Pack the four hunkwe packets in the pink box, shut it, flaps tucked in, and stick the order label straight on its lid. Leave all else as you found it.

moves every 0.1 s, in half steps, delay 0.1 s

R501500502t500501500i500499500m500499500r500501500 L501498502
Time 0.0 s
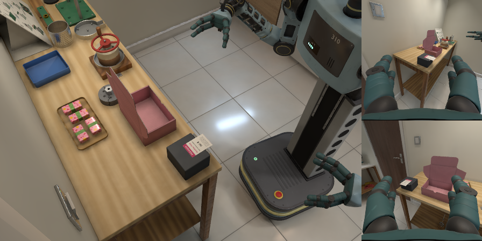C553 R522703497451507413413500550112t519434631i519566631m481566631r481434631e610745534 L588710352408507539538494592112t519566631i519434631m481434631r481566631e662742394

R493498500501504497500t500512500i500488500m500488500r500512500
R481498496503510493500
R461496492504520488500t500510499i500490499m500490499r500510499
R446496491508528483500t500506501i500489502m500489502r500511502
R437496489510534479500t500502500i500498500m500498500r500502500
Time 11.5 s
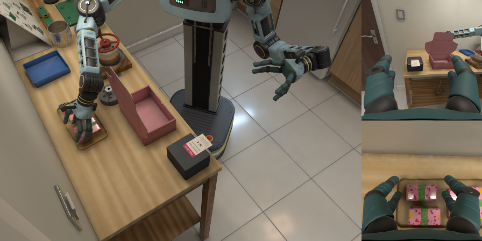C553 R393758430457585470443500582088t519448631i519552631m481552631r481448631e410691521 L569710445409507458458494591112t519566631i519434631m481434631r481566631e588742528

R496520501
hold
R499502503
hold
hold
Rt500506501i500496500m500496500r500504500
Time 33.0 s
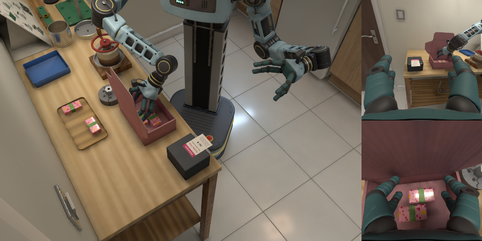C553 R450749449441575469454500589078t519453631i519548632m481548631r481452631e425683509 L569710445409507458458494591112t519566631i519434631m481434631r481566631e588742528

R501406559500472500500t500511500i500490500m500489500r500511500e440436535
R495396568502464499500t500510500i500489500m500489500r500510500e431428548
R489396570503458501500t500505500i500496500m500496500r500505500
R480406564503454501500t500503500i500495500m500495500r500504500
R471416553503454501500t500503499i500496499m500495499r500505499
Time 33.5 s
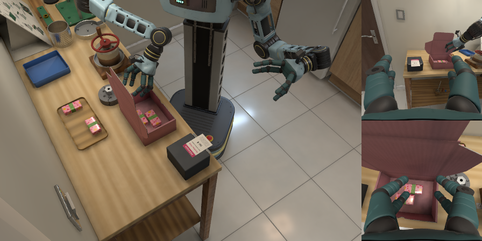C553 R450730461450575457435500576053t519467631i519535632m481535631r481465631e413671517 L569710445409507459458494591112t519566631i519434631m481434631r481566631e588742528

R463430542504454499500t500507498i500490498m500490498r500510498
R456442534504454499500t500500499i500498500m500499500r500501500
R448452527503454501500t500498500i500501500
R443460523502454499500t500497501
R438468519502454499500
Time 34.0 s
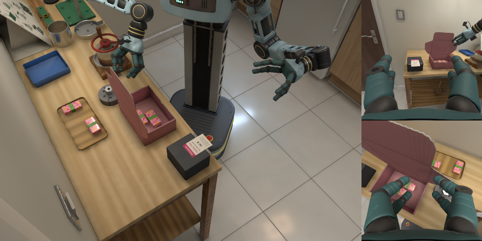C553 R442717468467576444413499550046t519469630i519531631m481531631r481469631e397664536 L569710445409507459458494591112t519566631i519434631m481434631r481566631e588742528

R437474518502452499500
R435480517502452499500
R433486518502452499500
R430490520502454499500
R430494520500454500500
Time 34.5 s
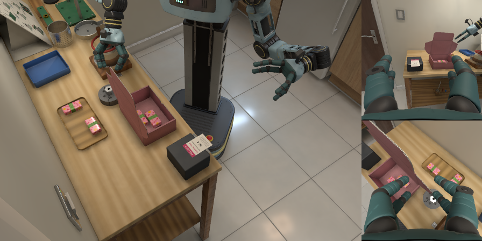C553 R429713471488578438402499518048t519468631i519532631m481531631r481469631e388668562 L569710445409507459458494591112t519566631i519434631m481434631r481566631e588742528

R428500519500454500500
R429506516500452500500
R428514512503452501500
R431520505503452501500
R435528493500454500500
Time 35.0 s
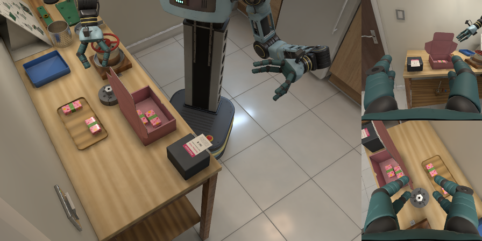C553 R415714474510578439401500484048t519468631i519532631m481532631r481469631e387674580 L569710445409507459458494591112t519566631i519434631m481434631r481566631e588742528

R441538479500454500500
R448558458500460500500
R456572438500468500500e496492421
R470586419498480501500
R483592410499490503500
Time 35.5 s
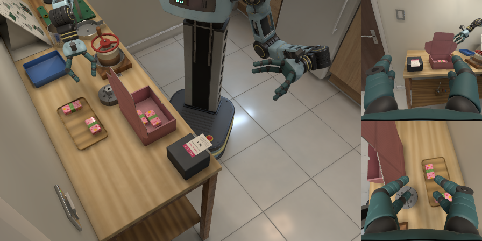C553 R404725466528579445410502457048t519468631i519532631m481532631r481469631e387675575 L569710445409507458458494591112t519566631i519434631m481434631r481566631e588742528

R496592407
R503586411
R506572426
R507554445
R507532467
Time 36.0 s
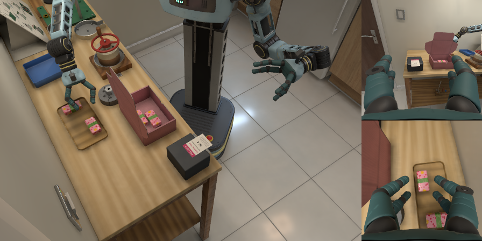C553 R402743448529579446411501454048t519468631i519532631m481532631r481469631e389678553 L569710445409507458458494591112t519566631i519434631m481434631r481566631e588742528

hold
hold
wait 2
R501500502
hold
R501500502
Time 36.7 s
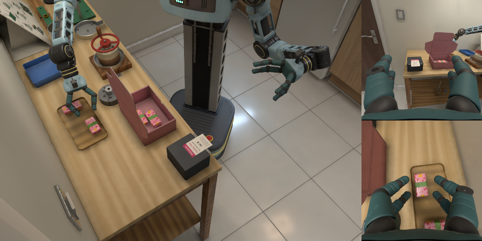C553 R403746445528579445411500454048t519468631i519532631m481532631r481469631e390680548 L569710445409507458458494591112t519566631i519434631m481434631r481566631e588742528

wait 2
R507514496
R509532489
R513550479
R515560476
R513558477
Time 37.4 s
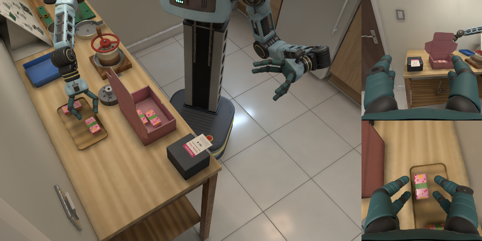C553 R404750443528579445411500454048t519468631i519532631m481532631r481469631e391682546 L569710445409507458458494591112t519566631i519434631m481434631r481566631e588742528

R511550481
R510538486
R509530489
R506518491
hold
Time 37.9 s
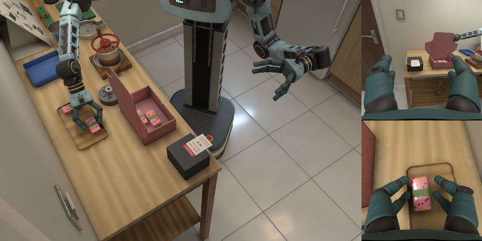C553 R406760439528579446411500454048t519468631i519532631m481532631r481469631e395687540 L569710445409507458458494591112t519566631i519434631m481434631r481566631e588742528

hold
hold
hold
Rt500505500i500495500m500495500r500505500
hold
Rt500505500i500495500m500495500
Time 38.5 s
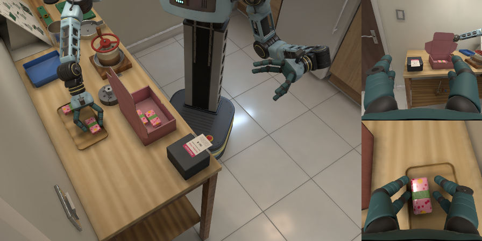C553 R407761438528579446411501454046t519469631i519531631m481531631r481468631e395688539 L569710445409507458458494591112t519566631i519434631m481434631r481566631e588742528

Rt500503500i500496500m500496500r500505500
Rt500503499i500495499m500494499r500505499
Rt500506498i500490497m500489497r500510497
R501486504t500508498i500487497m500485496r500514496
R498466508t500505499i500492498m500487496r500512497e492476510
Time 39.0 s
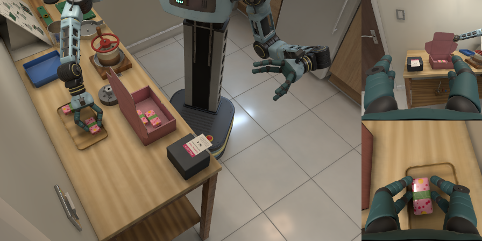C553 R407762438528579445411500454030t519476630i519523630m481526631r481473631e395688539 L569710445409507458458494591112t519566631i519434631m481434631r481566631e588742528

R499438520t500496502i500506502m500499500r500502501
R500410536
R503392551r500503500
R506382563i500504501
R512380572500502500500r500504499
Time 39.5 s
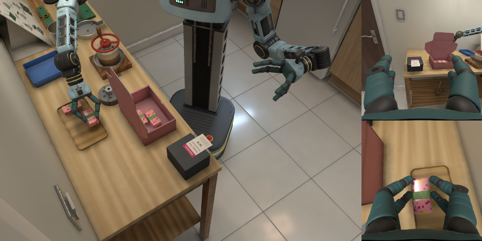C553 R407749443528579445411500455031t519476631i519523631m481526631r481473632e391680546 L569710445409507459458494591112t519566631i519434631m481434631r481566631e588742528

R518380577502506499500r500504499
R524382580502516499500m500497500r500505499
R532386580502528499500
R539396577500538500500m500496499
R547408570500544500500r500505499
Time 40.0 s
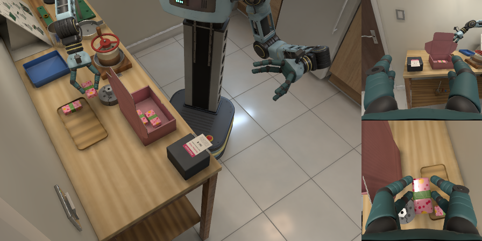C553 R410725458523579443408500462033t519475631i519525631m481527632r481474631e387672565 L569710445409507459458494591112t519566631i519434631m481434631r481566631e588742528

R552422559500546500500m500495499
R555436550500548500500m500495499
R557448542502548499500e503476501
R559458535502548499500m500494499r500506499
R561468527500548500500
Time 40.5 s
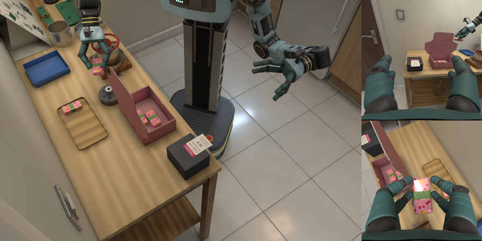C553 R421708470502579439400500497033t519475631i519525631m481527631r481474631e387668573 L569710445409507459458494591112t519566631i519434631m481434631r481566631e589742528

R562478521500548500500m500493498r500506498
R561488512500548500500
R560496503500548500500
R559506494500550500500
R559516487499548498500m500493499r500507499
